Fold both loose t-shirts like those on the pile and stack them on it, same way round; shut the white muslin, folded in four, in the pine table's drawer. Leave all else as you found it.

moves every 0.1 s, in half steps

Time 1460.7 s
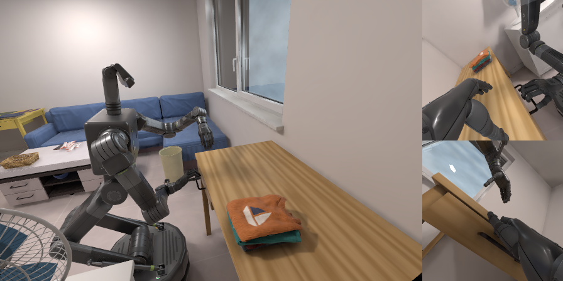C523 R464672497589540521539408510000t564596580i523581605m505584611r487579605l469596606e426648411 L478622516505598483473517595096t515512623i521394624m504394626r488393622l472396602e411615577

R486476490 L489492498
R484478488 L489490498
R484482486 L489490498
R484484488 L490492500
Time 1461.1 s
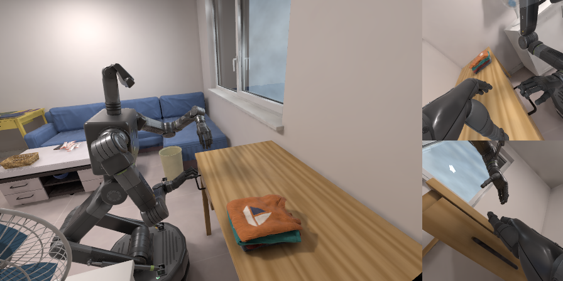C523 R461668495589540521539408510000t564596580i523581605m505584611r487579605l469596606e426648408 L476621516505598483473517595096t515512623i521394624m504394626r488393622l472396602e410614578

R484486488 L492494499
R486488490 L494494499
R491494493
hold
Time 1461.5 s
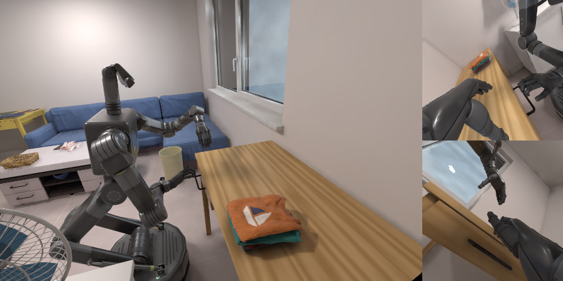C523 R459666493589540521539408510000t564596580i523581605m505584611r487579605l469596606e425649406 L475620516505598483473517595096t515512623i521394624m504394626r488393622l472396602e409614578

hold
R500498498
hold
B496500500
B485500500
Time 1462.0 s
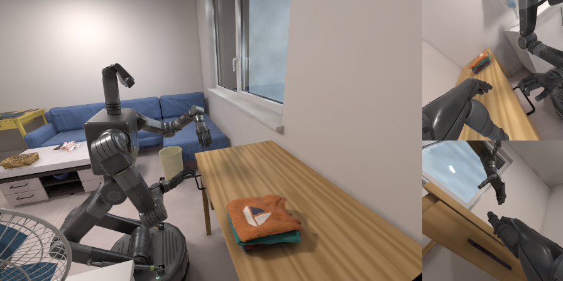C523 R459666493589540521539408510000t564596580i523581605m505584611r487579605l469596606e425649406 L474620516504598483473517595096t515512623i521394624m504394626r488393622l472396602e409614578

L495496497 B469500500
B456500500
B447500500
B445500500
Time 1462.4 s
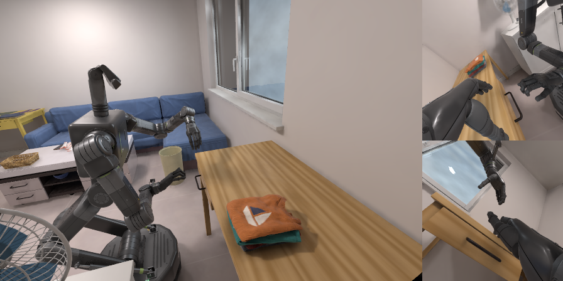C523 R441666489589540521538408510000t564596580i523581605m505584611r487579605l469596606e408649402 L457619512505598483473517595096t515512623i521394624m504394626r488393622l472396602e392614574

B447500500
B457500500
B471500500
B486500500
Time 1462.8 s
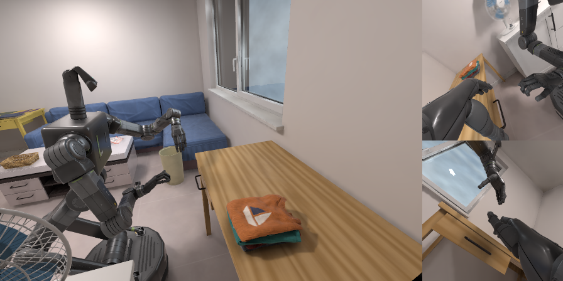C523 R422666484589539521538408510000t564596580i523581605m505584611r487579605l469596606e389649397 L437619507505598483473517595096t515512623i521394624m504394626r488393622l472396602e373614569

hold
hold
hold
hold
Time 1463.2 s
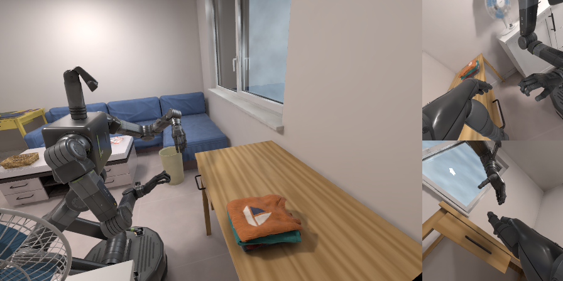C523 R423666484589540521539408510000t564596580i523581605m505584611r487579605l469596606e389649397 L439620507504598483473517595096t515512623i521394624m504394626r488393622l472396602e373614569

hold
hold
hold
hold
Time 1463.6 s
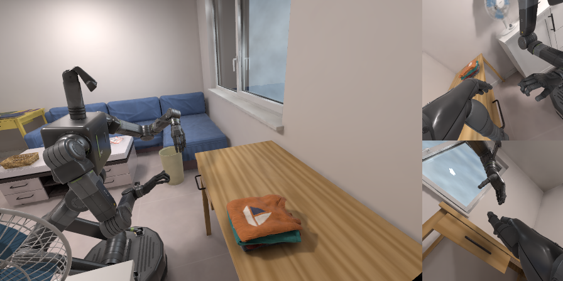C523 R422666484589540521538408510000t564596580i523581605m505584611r487579605l469596606e389649397 L438620507505598483473517595096t515512623i521394624m504394626r488393622l472396602e373614569

hold
hold
hold
hold
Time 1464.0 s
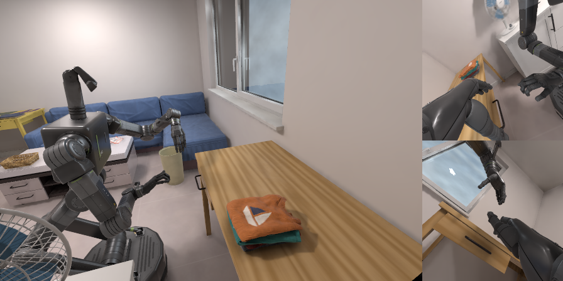C523 R422666484589540521538408510000t564596580i523581605m505584611r487579605l469596606e389649397 L438620507504598483473517595096t515512623i521394624m504394626r488393622l472396602e373614569

hold
hold
hold
hold
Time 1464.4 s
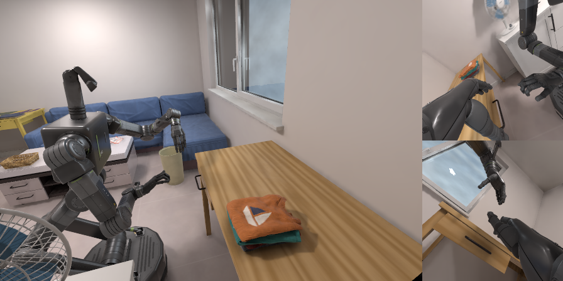C523 R422666484589540521538408510000t564596580i523581605m505584611r487579605l469596606e389649397 L438620507504598483473517595096t515512623i521394624m504394626r488393622l472396602e373614569

done
